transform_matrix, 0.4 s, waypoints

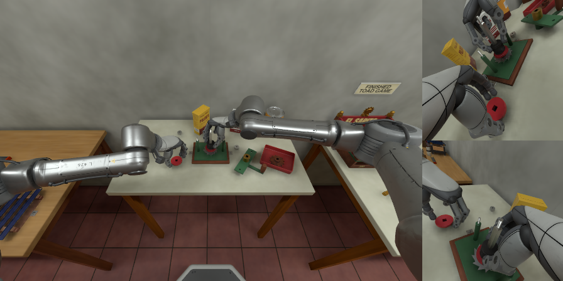R 613 -1 833, -22 26 -94, 77 64 0, 28, tips 15 27 134, 26 71 135, 6 71 135, -12 46 60. L 553 145 792, 0 0 -100, -81 59 0, 51, tips 13 -17 134, 25 -85 136, 7 -84 135, -11 -43 72. Base. Head 0 46. Camera 136 1 1340, 69 0 -72, 0 -100 0
right matrix: -0.604 0.767 -0.217 0.613 0.722 0.642 0.259 -0.001 0.338 0.000 -0.941 0.833; gripper: 0.028; thumb: 0.015 0.027 0.134; index: 0.026 0.071 0.135; middle: 0.006 0.071 0.135; ring: -0.012 0.046 0.060
left matrix: -0.590 -0.808 0.001 0.553 -0.808 0.590 0.002 0.145 -0.002 0.001 -1.000 0.792; gripper: 0.051; thumb: 0.013 -0.017 0.134; index: 0.025 -0.085 0.136; middle: 0.007 -0.084 0.135; ring: -0.011 -0.043 0.072
base: 0.000 0.000 0.000
head: -0.001 0.801

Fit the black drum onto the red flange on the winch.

right matrix: -0.604 0.767 -0.216 0.613 0.721 0.642 0.260 -0.001 0.338 0.001 -0.941 0.834; gripper: 0.035; thumb: 0.014 0.023 0.134; index: 0.026 0.077 0.135; middle: 0.006 0.076 0.135; ring: -0.012 0.046 0.062
left matrix: -0.590 -0.808 0.002 0.553 -0.808 0.590 0.003 0.145 -0.003 0.000 -1.000 0.790; gripper: 0.039; thumb: 0.014 -0.023 0.134; index: 0.025 -0.076 0.136; middle: 0.007 -0.076 0.135
